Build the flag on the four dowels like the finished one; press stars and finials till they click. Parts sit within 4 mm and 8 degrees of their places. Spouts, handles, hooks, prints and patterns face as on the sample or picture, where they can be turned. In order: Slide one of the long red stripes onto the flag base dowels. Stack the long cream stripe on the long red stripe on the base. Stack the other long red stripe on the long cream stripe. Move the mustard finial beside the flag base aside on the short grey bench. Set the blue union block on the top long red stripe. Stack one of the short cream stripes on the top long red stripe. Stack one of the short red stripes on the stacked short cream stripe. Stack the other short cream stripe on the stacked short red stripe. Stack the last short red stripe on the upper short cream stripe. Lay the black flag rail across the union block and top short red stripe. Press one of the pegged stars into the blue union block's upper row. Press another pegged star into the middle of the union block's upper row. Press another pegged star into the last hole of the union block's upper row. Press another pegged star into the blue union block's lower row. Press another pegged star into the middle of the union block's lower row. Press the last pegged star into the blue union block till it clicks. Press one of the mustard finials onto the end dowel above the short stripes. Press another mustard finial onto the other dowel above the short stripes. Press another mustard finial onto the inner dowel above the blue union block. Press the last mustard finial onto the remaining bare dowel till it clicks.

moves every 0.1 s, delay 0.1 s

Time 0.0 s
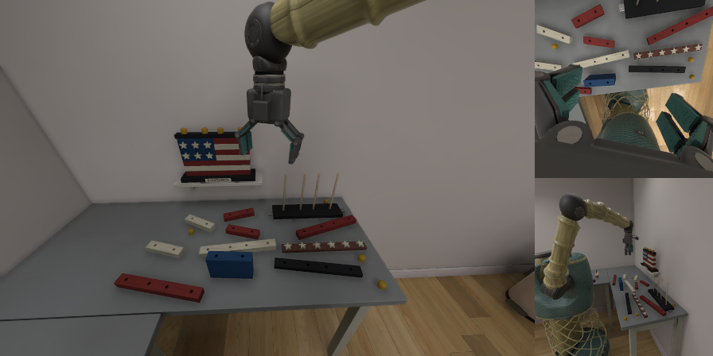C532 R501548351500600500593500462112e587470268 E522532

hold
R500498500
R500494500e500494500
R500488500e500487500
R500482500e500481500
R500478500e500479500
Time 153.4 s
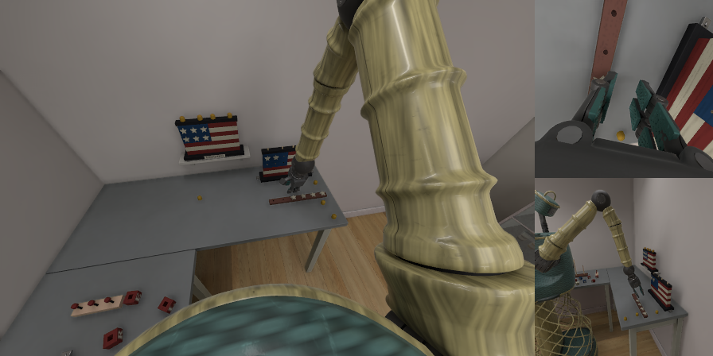C544 R531664403494595532483467593032e541495345 E488544

R507511490481500497500
R506511491482500497500
R504509494487500497500
R501506497492500498500
R499502498496500499500
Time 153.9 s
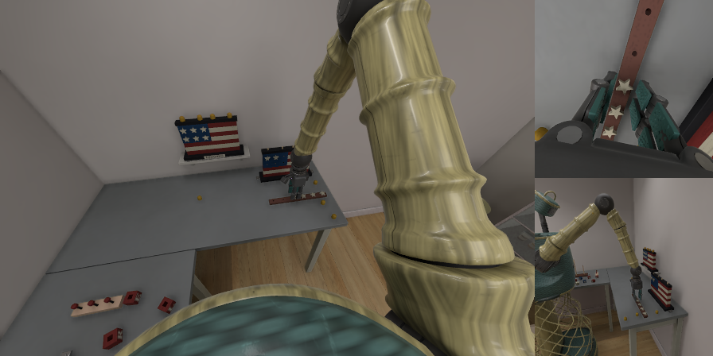C544 R534670398500600502482498598032e544501350 E488544

hold
R500500500
hold
R500501500
R500504500
R500508500e496507504
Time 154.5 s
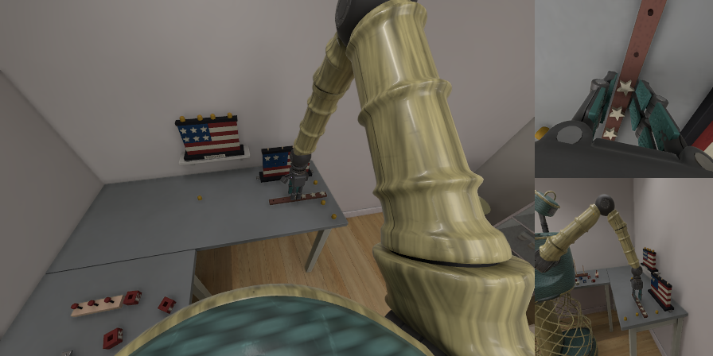C544 R534670398500600500482500598032e544502351 E488544

R500511500e496508505
R500510500e498508505
R500505499e499504503
hold
hold
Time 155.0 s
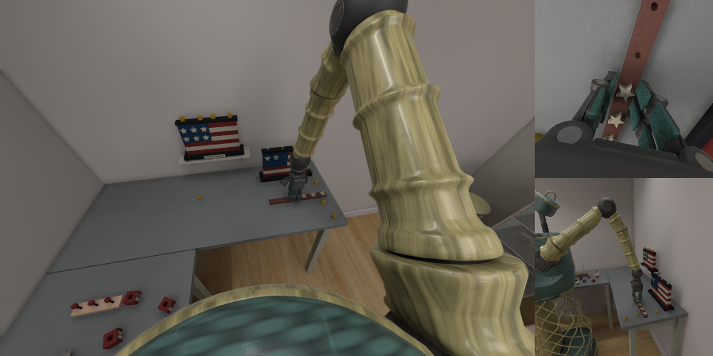C544 R534674398500600500482500598032e543505353 E488544

hold
R500500500500499500469
hold
R500500500500500500500
hold
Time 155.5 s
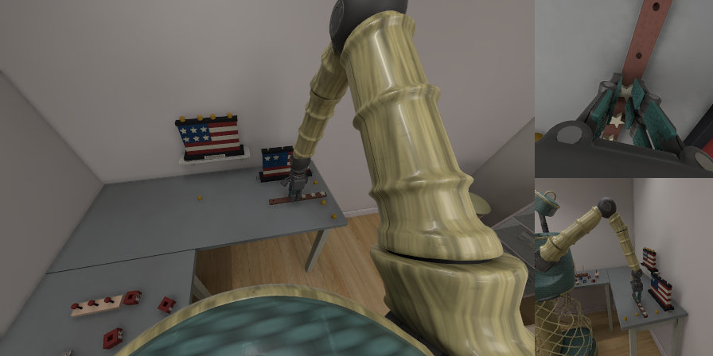C544 R535674398500600500481500598017e543505353 E488544

R499498500
R499492500
R499486500
R499486502503500501500
R498488505507500501500
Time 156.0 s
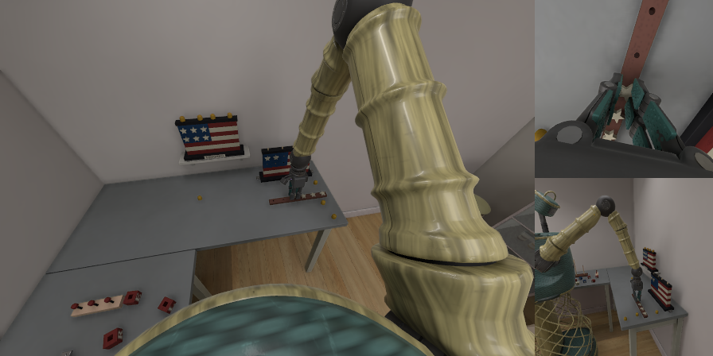C544 R534671398500600501482499598016e543503351 E488544

R497490509512500502500
R495490512516500503500
R495489513518500503500
R495489514518500503500
R494489514519500504500
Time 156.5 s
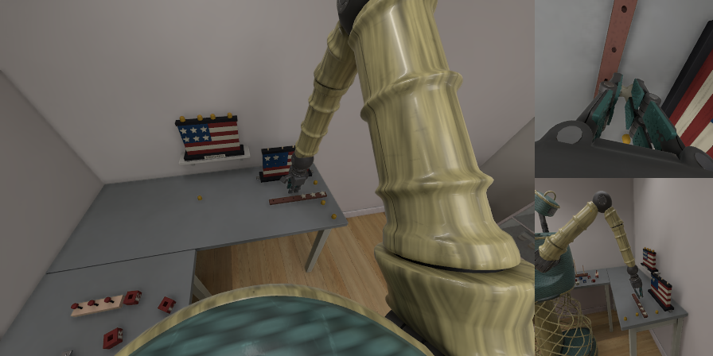C544 R532665404495596527482473595016e543497347 E488544

R494489514519500504500
R495489514519500504500
R495489514519501503500e496502501
R494489514519501503500e495505503
R494489513519500503500e495507505
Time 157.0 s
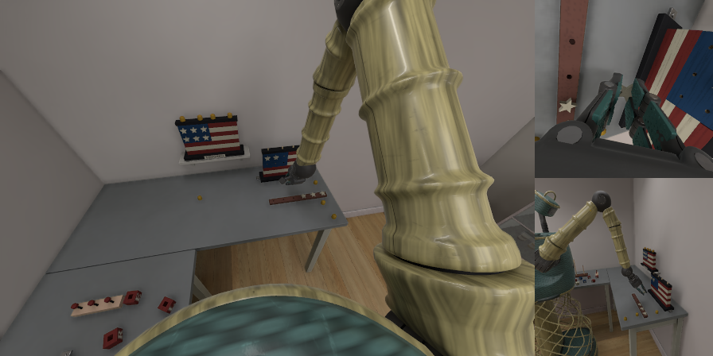C544 R529659412490581558485441580016e541496346 E488544

R495489513519500504500e496509507
R495489513519500504500e496512509
R495489514519500503500e496515511
R495489514519500503500e496517512
R495489514519500504500
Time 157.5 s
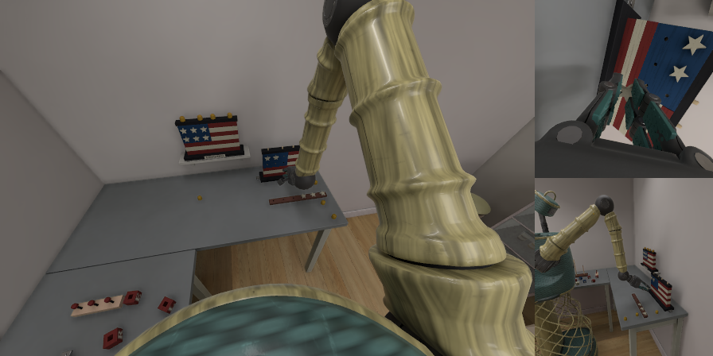C544 R527653418486558580489419557016e538501349 E488544

R495489514519500504500
R495489514519500503500
R494489513519500503500
R494489513519500504500e499526515
R495490514519500504500e500527515
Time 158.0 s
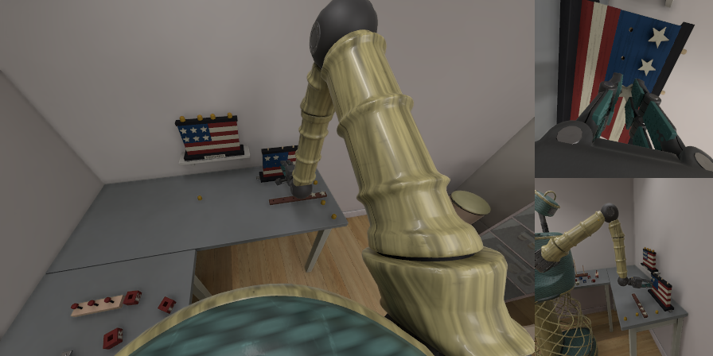C544 R524646426483523596496403523016e536512356 E488544

R497493512516500503500e499525513
R497496509512500502500
R498497505507500501500
hold
R500500500501500500500
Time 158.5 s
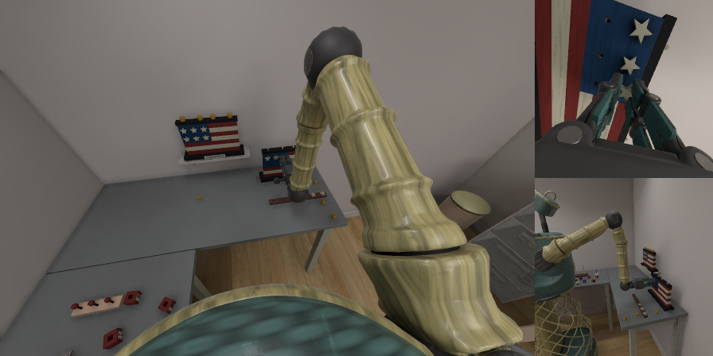C544 R522643431482501598500400501016e535522362 E488544

R499501500
hold
hold
R502501501
R504502502
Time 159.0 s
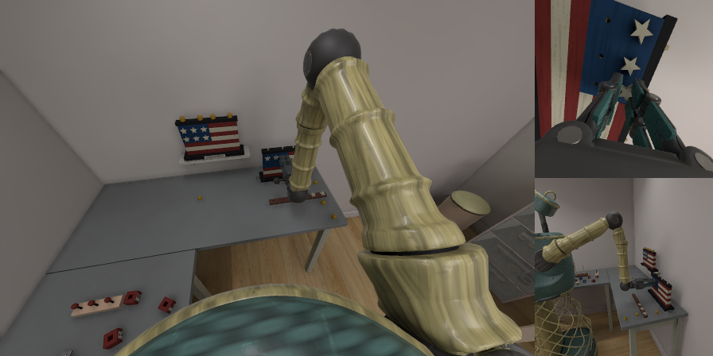C544 R522643431482500598500400500016e535523362 E488544

R505503503
R504503503501500499500
R502501504
R500500505
R500500505
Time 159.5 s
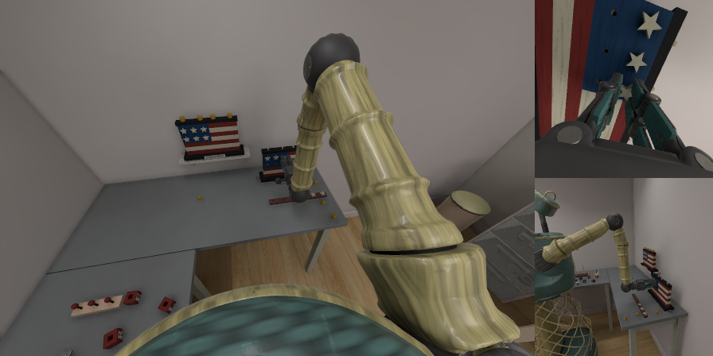C544 R524644433482499598499400499016e535525363 E488544

R499500505
R499500507
R498500508
R499500505
R499500504
